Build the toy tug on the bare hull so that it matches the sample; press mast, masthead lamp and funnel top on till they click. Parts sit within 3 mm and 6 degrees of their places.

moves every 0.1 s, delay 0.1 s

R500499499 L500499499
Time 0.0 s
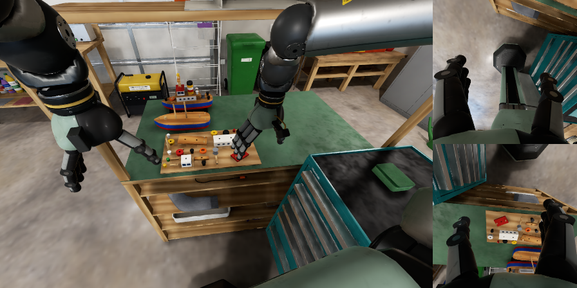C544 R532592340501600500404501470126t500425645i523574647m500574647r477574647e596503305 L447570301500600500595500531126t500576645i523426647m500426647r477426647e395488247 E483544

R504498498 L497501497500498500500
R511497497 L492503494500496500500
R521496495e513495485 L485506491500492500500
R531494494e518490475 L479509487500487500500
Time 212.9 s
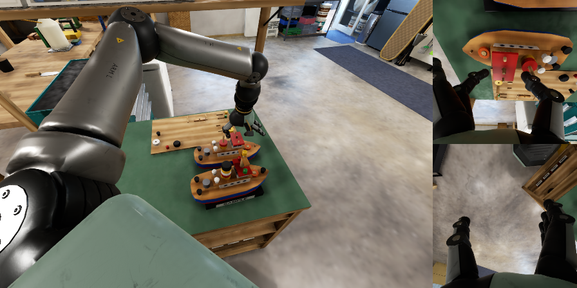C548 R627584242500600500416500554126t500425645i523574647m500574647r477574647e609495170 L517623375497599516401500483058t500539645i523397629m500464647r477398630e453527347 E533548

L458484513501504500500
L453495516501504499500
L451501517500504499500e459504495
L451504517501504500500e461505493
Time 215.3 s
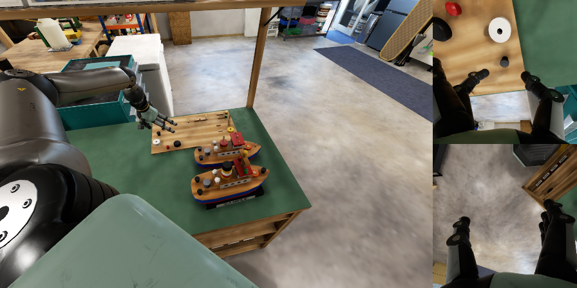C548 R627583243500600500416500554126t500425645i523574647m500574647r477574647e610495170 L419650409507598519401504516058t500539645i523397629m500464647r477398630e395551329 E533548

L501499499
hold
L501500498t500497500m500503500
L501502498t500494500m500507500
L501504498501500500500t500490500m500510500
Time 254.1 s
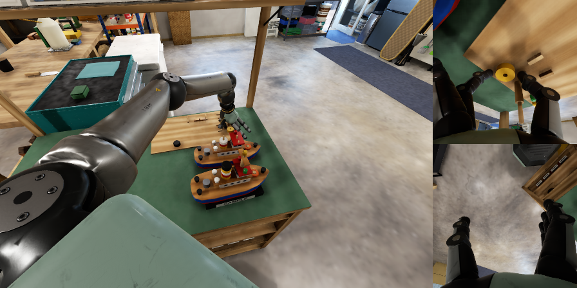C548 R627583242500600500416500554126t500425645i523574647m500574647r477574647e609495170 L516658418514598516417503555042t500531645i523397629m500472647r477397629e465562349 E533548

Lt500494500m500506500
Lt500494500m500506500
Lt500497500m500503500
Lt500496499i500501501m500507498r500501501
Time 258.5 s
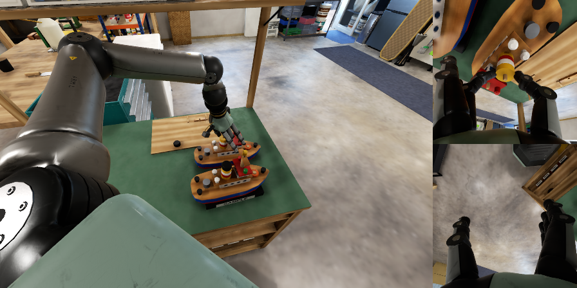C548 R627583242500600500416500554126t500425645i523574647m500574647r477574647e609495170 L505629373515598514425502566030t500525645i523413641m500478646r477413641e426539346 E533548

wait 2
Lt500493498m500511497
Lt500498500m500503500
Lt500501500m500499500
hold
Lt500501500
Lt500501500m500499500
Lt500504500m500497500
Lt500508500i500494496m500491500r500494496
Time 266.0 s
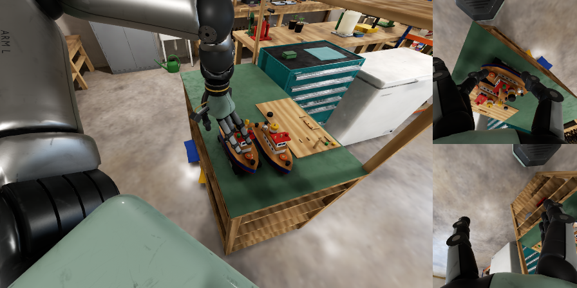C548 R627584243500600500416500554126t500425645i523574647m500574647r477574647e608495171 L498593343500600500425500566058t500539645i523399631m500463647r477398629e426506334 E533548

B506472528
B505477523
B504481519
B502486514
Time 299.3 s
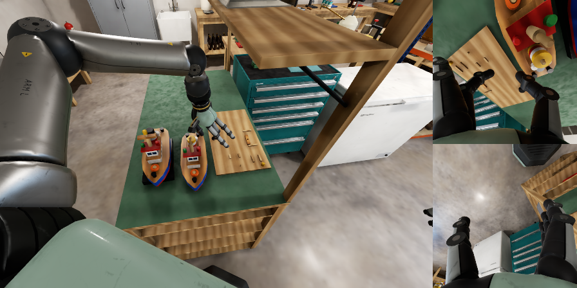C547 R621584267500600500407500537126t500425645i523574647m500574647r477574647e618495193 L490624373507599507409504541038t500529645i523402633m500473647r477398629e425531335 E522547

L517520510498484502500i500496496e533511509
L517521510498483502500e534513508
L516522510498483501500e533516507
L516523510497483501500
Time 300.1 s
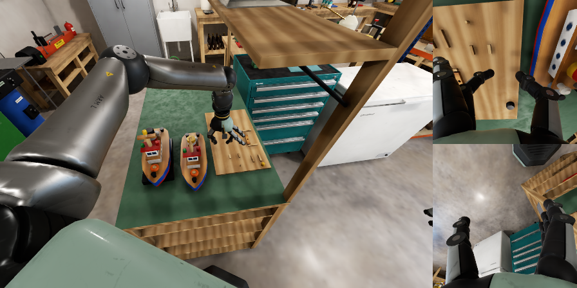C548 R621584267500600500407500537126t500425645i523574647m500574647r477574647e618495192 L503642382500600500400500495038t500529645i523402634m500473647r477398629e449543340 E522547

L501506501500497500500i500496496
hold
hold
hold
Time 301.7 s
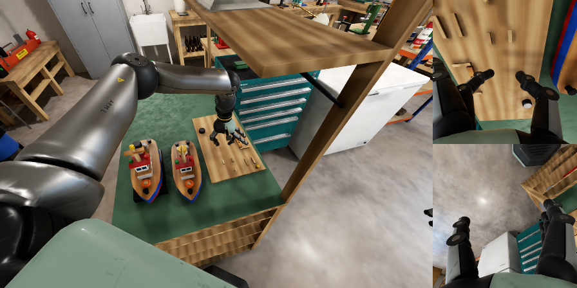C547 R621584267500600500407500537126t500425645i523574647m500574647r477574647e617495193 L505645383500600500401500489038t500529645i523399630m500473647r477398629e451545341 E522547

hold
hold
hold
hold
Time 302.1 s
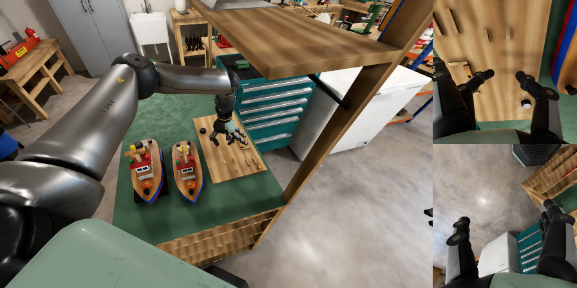C548 R621584267500600500407500537126t500425645i523574647m500574647r477574647e618495192 L505645383500600500401500489038t500529645i523399631m500473647r477398629e452545340 E522547

Lt500501501m500499500
Lt500511504m500489503
Lt500527505m500473504
Lt500539501m500462501
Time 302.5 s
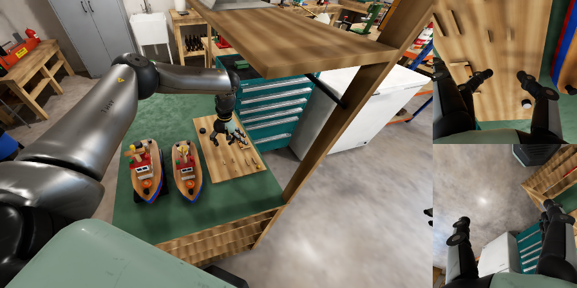C548 R621584267500600500407500537126t500425645i523574647m500574647r477574647e618495192 L505645383500600500401500489058t500538648i523399631m500462650r477398629e452545340 E522547

Lt500535498m500464497
Lt500524496
Lt500514496
hold
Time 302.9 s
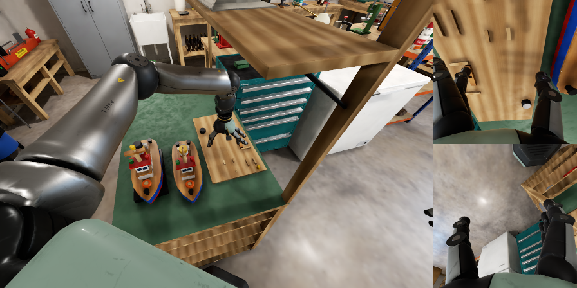C547 R621584267500600500407500537126t500425645i523574647m500574647r477574647e618495192 L505645383500600500401500489126t500572647i523399631m500427647r477398629e452545340 E522547

hold
L504499503502499500500t500500499m500502500
L511499508504498499500t500495499m500506499
L521504514507496499500t500492500m500509500
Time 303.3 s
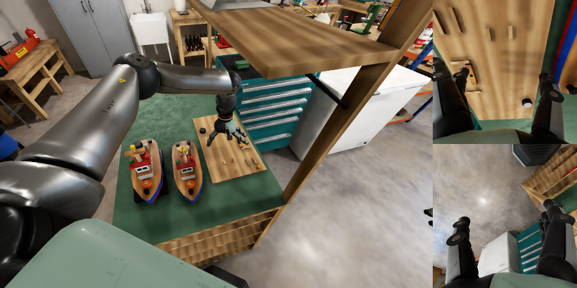C547 R621584267500600500407500537126t500425645i523574647m500574647r477574647e618495192 L507645384500600502401500488126t500574645i523399631m500428647r477398629e453545340 E522547

L528509519510495499500t500490499m500510499
L532513521512495499500t500490500m500510500
L532516521512494498500t500492500m500510500
L526515517510495498500t500493500m500510500
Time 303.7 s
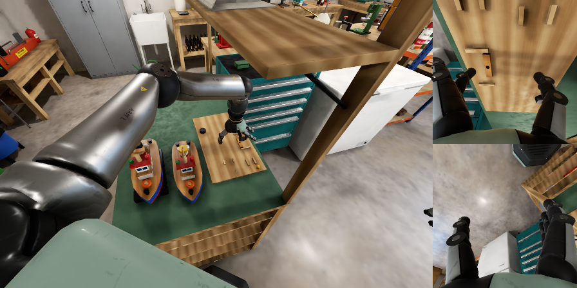C547 R621584267500600500407500537126t500425645i523574647m500574647r477574647e618495192 L519650393501599517402504481104t500562645i523399631m500441647r477398629e464550338 E522547

L518512513508497499500t500494500m500511500
L510508508505498500500t500494499m500511499
L504506503503499500500t500493499m500512494
L501503501t500492499m500512490
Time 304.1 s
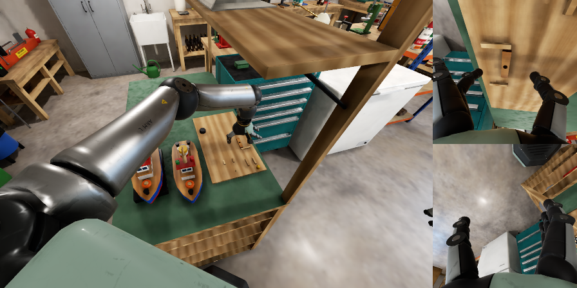C547 R621584267500600500407500537126t500425645i523574647m500574647r477574647e618495192 L527655399500597526403506477084t500555645i523399631m500454646r477398629e474557335 E522547

Lt500492500m500511487
Lt500491497m500510489
Lt500491494m500510494
Lt500491491m500509497
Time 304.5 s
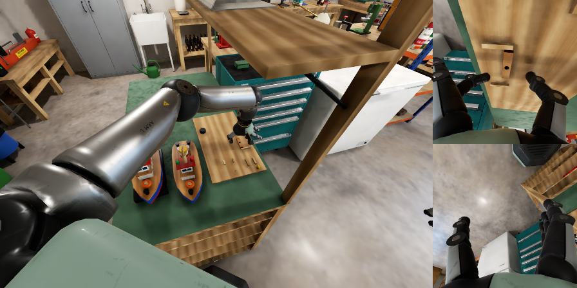C547 R621584267500600500407500537126t500425645i523574647m500574647r477574647e618495192 L527656399500596526403507477059t500546644i523399631m500469632r477398629e475558335 E522547

Lt500491488m500506499
L497499499t500490489m500504499
Lt500490493m500502500
Lt500492497
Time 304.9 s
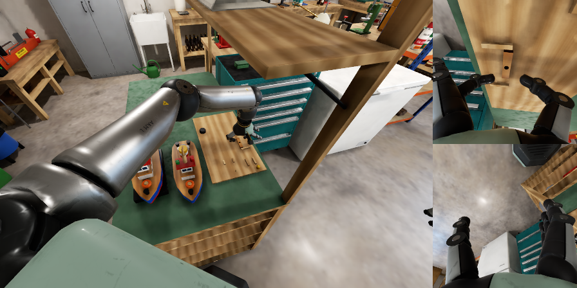C547 R621584267500600500407500537126t500425645i523574647m500574647r477574647e618495192 L527656399500596527403507477038t500532630i523399631m500476631r477398629e475557335 E522547

Lt500493499
Lt500505503i500499499m500503499
Lt500497500i500498498m500501500
L498500499m500499500
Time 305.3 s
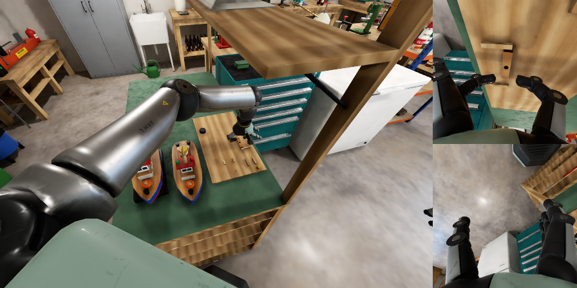C547 R621584267500600500407500537126t500425645i523574647m500574647r477574647e618495192 L527656399500596526403507477033t500529630i523399631m500478630r477398629e475557335 E522547

L498503499
L499507499m500499500
L500510499
L499510499t500499500
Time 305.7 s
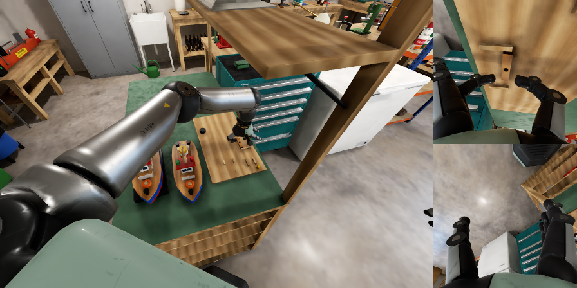C547 R621584267500600500407500537126t500425645i523574647m500574647r477574647e618495192 L527658399500596526403507477031t500525629i523399631m500477630r477398629e476559335 E522547

L499510499
L498508499501499499500
L498505498
L498502499
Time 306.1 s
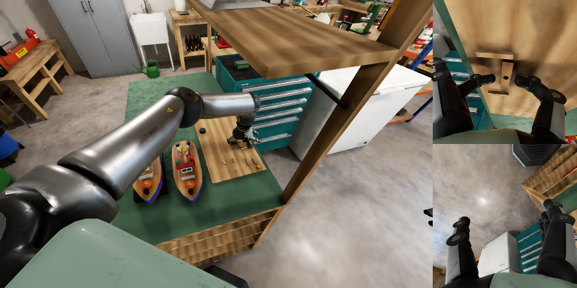C547 R621584267500600500407500537126t500425645i523574647m500574647r477574647e618495192 L527662399501596527403507476030t500525629i523399631m500477630r477398629e477562334 E522547

hold
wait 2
L498500499t500497500i500498498m500503500
Lt500495500m500505500
hold
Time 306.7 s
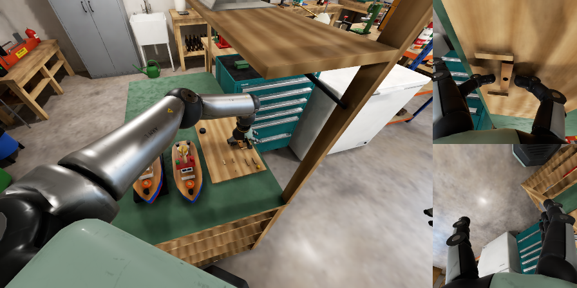C547 R621584267500600500407500537126t500425645i523574647m500574647r477574647e618495192 L527663399501596527403507476029t500524629i523399631m500477630r477398629e477563334 E522547

Lm500505500
Lt500497500m500505500
Lm500505500
Lt500497500m500505500
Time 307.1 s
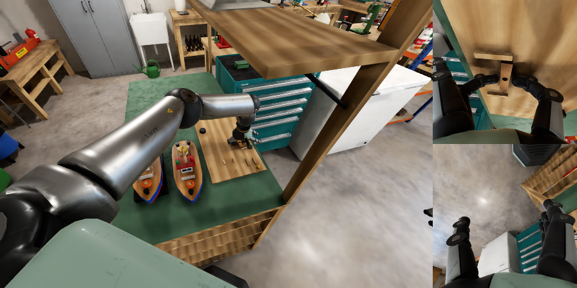C547 R621584267500600500407500537126t500425645i523574647m500574647r477574647e618495192 L527663399501596527403507476018t500520629i523400631m500484631r477398629e477563334 E522547

Lt500497500m500505500
Lt500496500m500505500
Lt500500499m500502499
Lt500498498i500499499m500505496r500502502
Lt500496497i500503502m500509494r500505504
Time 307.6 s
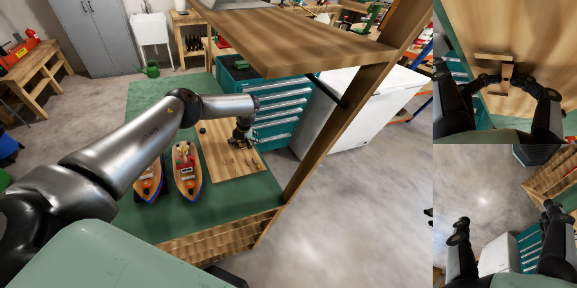C547 R621584267500600500407500537126t500425645i523574647m500574647r477574647e618495193 L527663399501596527403507476012t500518629i523400631m500488631r477398629e477563334 E522547

Lt500495497i500506505r500506505
Lt500494498i500507505m500509496r500506505
Li500505503r500506505
Lt500494498i500504502m500509496r500507505
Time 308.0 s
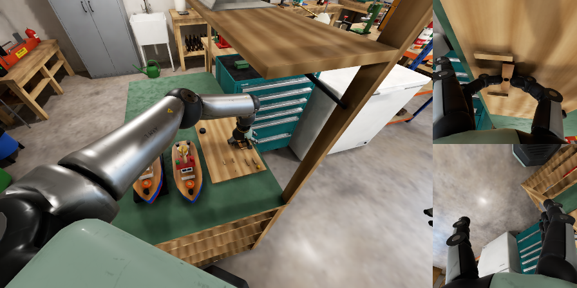C547 R621584267500600500407500537126t500425645i523574647m500574647r477574647e618495192 L527663399501596527403507476011t500518628i523407637m500489629r477403634e477563334 E522547

Lt500494497i500506504r500507504
L499498499i500507504r500507504
L499496499i500507504r500507504
L497491499500501500500r500507504
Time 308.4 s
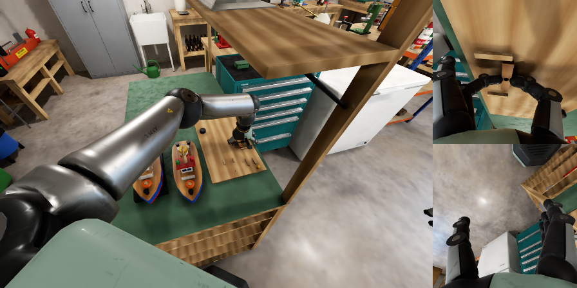C547 R621584267500600500407500537126t500425645i523574647m500574647r477574647e618495192 L527663399501596527403507476011t500517628i523413641m500489630r477412639e477563334 E522547

L495485498500502500500i500504502r500507503
L488479497500505500500i500504502r500506503e483480508
L478474494500510500500
L469471492500514500500
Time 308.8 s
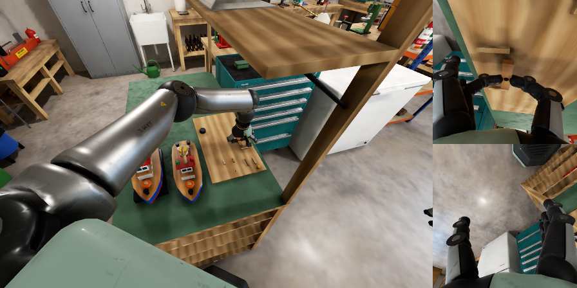C547 R621584267500600500407500537126t500425645i523574647m500574647r477574647e617495192 L525657399502596527402507480011t500517628i523419644m500489630r477419643e471557336 E522547

L466471490500517500500i500502501r500502501
L467473489500517500500
L468475487499517500500
L469477486499517500500
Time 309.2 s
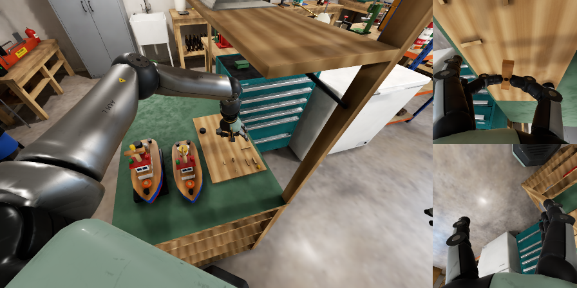C548 R621583267500600500407500537126t500425645i523574647m500574647r477574647e618495192 L512645395508596527400507504011t500517628i523421645m500489630r477422645e450544340 E522547

L469477486500518501500
L471478485500517501500e463481492
L472479483499517500500e464481490
L473479482499517500500
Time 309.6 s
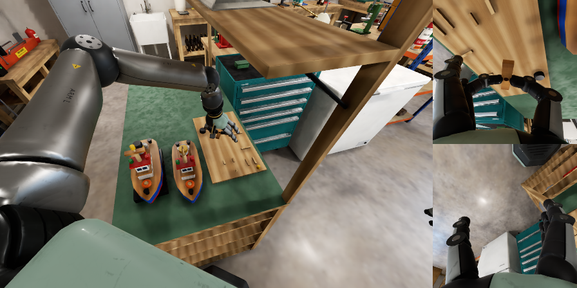C548 R621584267500600500407500537126t500425645i523574647m500574647r477574647e618495192 L500635388514596524405507530011t500517628i523422645m500489630r477422645e431535337 E522547

L474480481500517500500
L475480480500517500500
L475481479499517501500
L477481478499517501500
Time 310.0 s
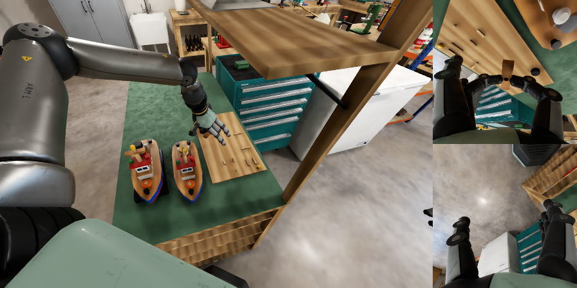C547 R621584267500600500407500537126t500425645i523574647m500574647r477574647e618495193 L488626379521596518418507556011t500517628i523422645m500489630r477422645e411529330 E522547

L479482477500517500500e471503486
L480482476500517500500
L480483474500517500500
L482483473500517500500
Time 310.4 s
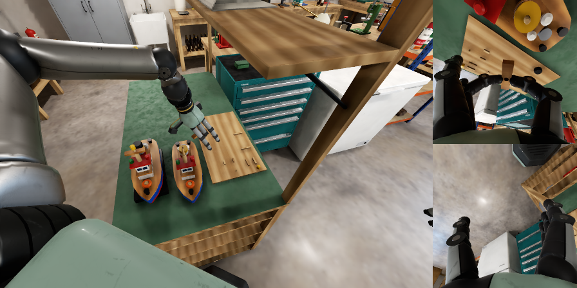C547 R621584267500600500407500537126t500425645i523574647m500574647r477574647e618495193 L480619370524596513433507574011t500517628i523422645m500489630r477422645e401530325 E522547

L482485472500517501500
L484486471499517501500
L485488470499517501500
L487491472500516500500
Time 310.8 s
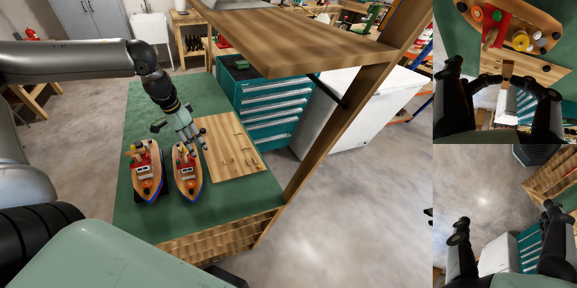C547 R622584267500600500407500537126t500425645i523574647m500574647r477574647e618495193 L473612358526596506454507588011t500517628i523422645m500489630r477422645e391530317 E522547

L490496477500513500500
L493500483499509501500
L496503490499505501500
L499504495e500499500
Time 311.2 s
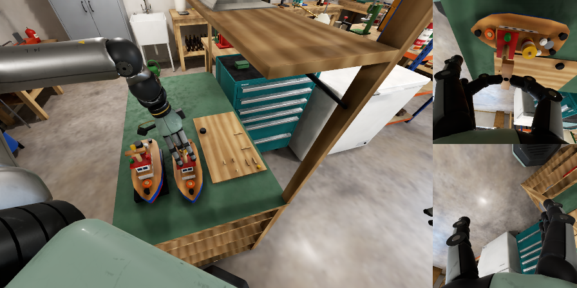C547 R622584267500600500407500537126t500425645i523574647m500574647r477574647e619495193 L468610348527596501472507596011t500517628i523422645m500489630r477422645e385532313 E522547

Le500498500
hold
hold
hold
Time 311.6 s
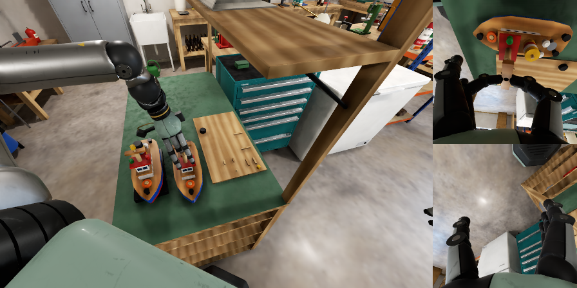C547 R622584267500600500407500537126t500425645i523574647m500574647r477574647e618495193 L468612346526596500474507596011t500517628i523422645m500489630r477422645e385532312 E522547

hold
hold
L501500499
hold
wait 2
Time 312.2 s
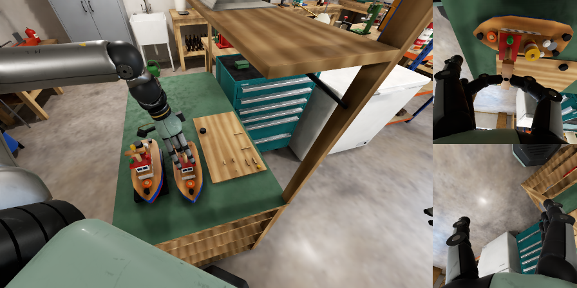C547 R622584267500600500407500537126t500425645i523574647m500574647r477574647e618495193 L468612347526596500474507596011t500517628i523422645m500489630r477422645e385532313 E522547

L499500499500501499500
L499503499500501498500
L499505498499501498500
L500505498
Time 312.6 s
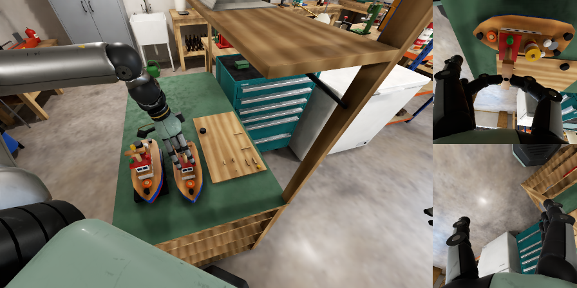C547 R622584267500600500407500537126t500425645i523574647m500574647r477574647e618495193 L468613346528596500475508597011t500517628i523422645m500489630r477422645e384533312 E522547

L500505499
L500505499
L500505499
L499505499
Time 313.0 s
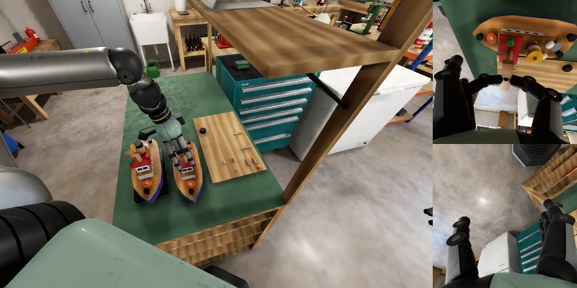C547 R622584267500600500407500537126t500425645i523574647m500574647r477574647e618495193 L468616346528596499476509597011t500517628i523422645m500489630r477422645e384534312 E522547

L499505499
L499505499
L500505499
L500505499
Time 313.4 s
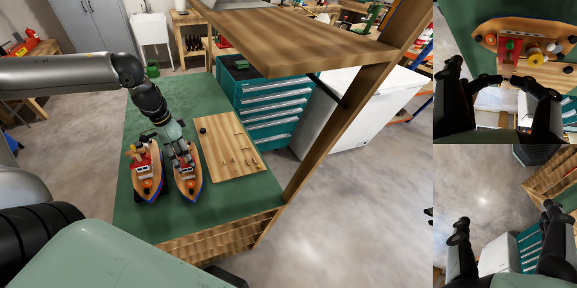C547 R622584267500600500407500537126t500425645i523574647m500574647r477574647e618495193 L468618346528596499475508597011t500517628i523422645m500489630r477422645e384535313 E522547

L500505499
L500505499
L499505499
L499504499
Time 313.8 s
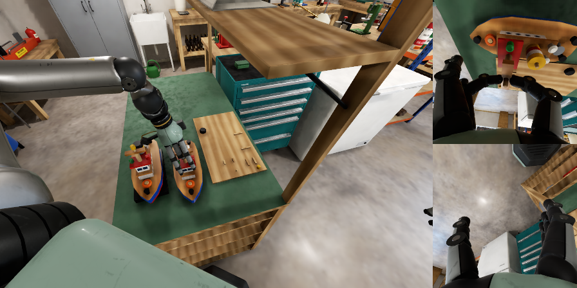C547 R622584267500600500407500537126t500425645i523574647m500574647r477574647e618495193 L468620346528596499475509597011t500517628i523422645m500489630r477422645e384536313 E522547

L500504499
L500504499e500505502
L500503498
hold
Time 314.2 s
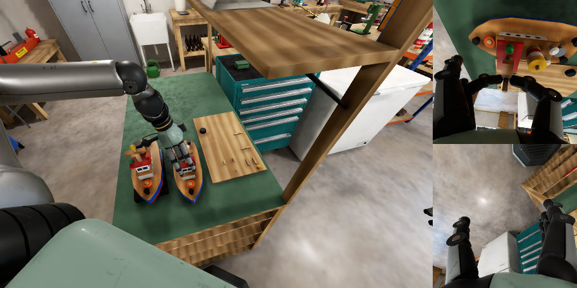C547 R622584267500600500407500537126t500425645i523574647m500574647r477574647e618495193 L468623346529596499475508597011t500517628i523422645m500489630r477422645e384538314 E522547

hold
Lt500497499m500505498
Lt500500501m500501500
Lt500501500m500499500
L499500499
Lt500501500m500499500
Lt500502500m500499500
Lt500506500i500498499m500495500r500498499
Lt500509500i500487493m500489499r500488494
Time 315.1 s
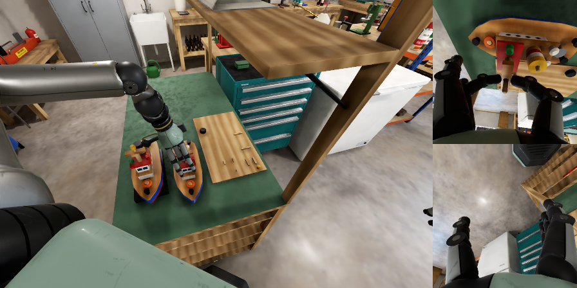C547 R622584267500600500407500537126t500425645i523574647m500574647r477574647e618495193 L468623346528596499475508597017t500520629i523421645m500486630r477422645e384538314 E522547

Lt500506500i500483490m500491500r500483491
Lt500502500i500483489m500495500r500486492
Lt500499500r500488491
Li500492493r500492493
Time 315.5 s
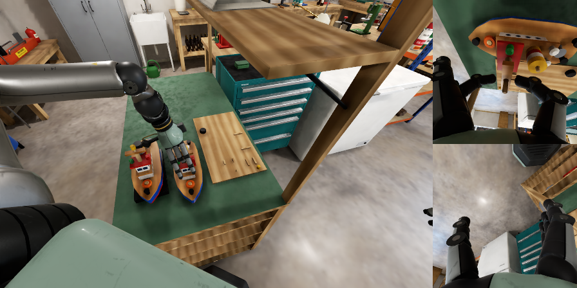C547 R622584267500600500407500537126t500425645i523574647m500574647r477574647e618495193 L468623346528596499475508597030t500525628i523403634m500478630r477405636e384538314 E522547

L500496499i500495495r500493494
L500491499
L500487499i500497498r500497498
L500485499
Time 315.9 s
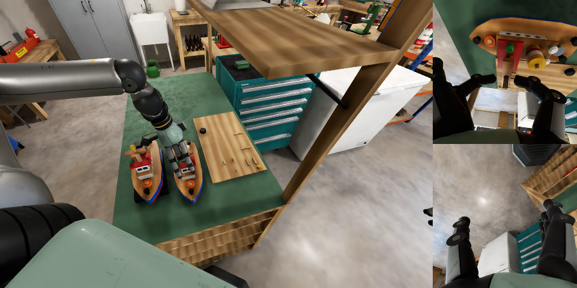C547 R622584267500600500407500537126t500425645i523574647m500574647r477574647e618495193 L468620346528596499475508597029t500524628i523399630m500478630r477399630e384537313 E522547

L500486499
L500490499
L500494499
hold
